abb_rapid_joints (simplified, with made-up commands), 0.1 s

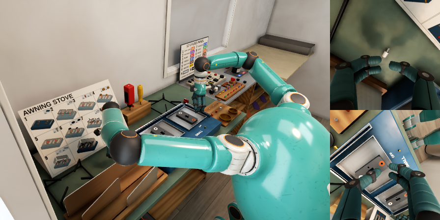R joints 132 51 -78 102 -67 90 104, 449 -26 152, -8 4 -100, -91 39 9, 16, tips 0 -17 146, 12 16 146, -12 15 147. L joints 119 93 -97 95 -77 76 -21, 523 414 40, 0 0 -100, 70 -71 0, 14, tips 0 17 130, 12 -15 131, -12 -15 130. Torso joints 347. Base. Camera -137 725 752, 62 -56 -55, -64 -76 5
T_ROB_R: MoveAbsJ [131.7,50.7,-78.0,101.6,-67.1,90.1,103.6], v10, fine, tool0;
T_ROB_R: g_MoveTo 16.1;
T_ROB_R: Set_thumb [0.0,-17.2,145.7];
T_ROB_R: Set_index [11.5,16.4,146.4];
T_ROB_R: Set_middle [-11.5,15.5,146.7];
T_ROB_L: MoveAbsJ [118.8,92.9,-97.2,94.7,-76.8,76.1,-20.5], v10, fine, tool0;
T_ROB_L: g_MoveTo 14.3;
T_ROB_L: Set_thumb [0.0,16.6,129.8];
T_ROB_L: Set_index [11.5,-14.8,130.5];
T_ROB_L: Set_middle [-11.5,-14.9,130.2];
Set_torso [346.7];
Set_base [0.0,0.0,0.0];

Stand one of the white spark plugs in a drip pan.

T_ROB_R: g_MoveTo 16.3;
T_ROB_R: Set_thumb [0.0,-17.0,145.7];
T_ROB_R: Set_index [11.5,16.5,146.3];
T_ROB_R: Set_middle [-11.5,16.3,146.2];
T_ROB_L: MoveAbsJ [117.8,92.6,-97.3,94.7,-77.1,75.0,-20.5], v40, fine, tool0;
T_ROB_L: g_MoveTo 14.1;
T_ROB_L: Set_thumb [0.0,17.0,129.9];
T_ROB_L: Set_index [11.5,-15.3,130.6];
T_ROB_L: Set_middle [-11.5,-15.1,130.2];
Set_base [0.0,0.1,0.0];
